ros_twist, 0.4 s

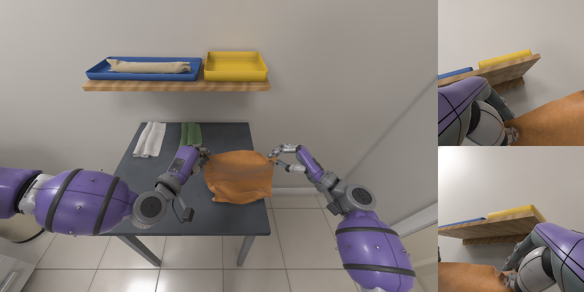R 513 -168 162, 41 80 -43, 67 6 74, 0, tips 14 46 122, 22 56 125, 4 54 124, -13 51 122. L 513 38 163, 63 -46 -63, -66 12 -74, 0, tips 15 -45 122, 20 -56 125, 4 -54 124, -12 -51 122. Base. Head 0 45. Camera 167 0 560, 71 0 -70, 0 -100 0

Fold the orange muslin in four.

right_twist: {linear: {x: 0.054, y: 0.001, z: -0.058}, angular: {x: -0.02, y: 0.14, z: 0.01}}
right_gripper: {position: 0.000}
right_thumb: {thumb_x: 0.000, thumb_y: 0.000, thumb_z: 0.000}
right_index: {index_x: 0.000, index_y: 0.000, index_z: 0.000}
right_middle: {middle_x: 0.000, middle_y: 0.000, middle_z: 0.000}
right_ring: {ring_x: 0.000, ring_y: 0.000, ring_z: 0.000}
left_twist: {linear: {x: 0.055, y: 0.000, z: -0.058}, angular: {x: 0.03, y: 0.14, z: 0.00}}
left_gripper: {position: 0.000}
left_thumb: {thumb_x: 0.000, thumb_y: 0.000, thumb_z: 0.000}
left_index: {index_x: 0.000, index_y: 0.000, index_z: 0.000}
left_middle: {middle_x: 0.000, middle_y: 0.000, middle_z: 0.000}
left_ring: {ring_x: 0.000, ring_y: 0.000, ring_z: 0.000}
cmd_vel: {linear: {x: 0.000, y: 0.000}, angular: {z: 0.000}}
head: {pan: 0.00, tilt: 0.00}
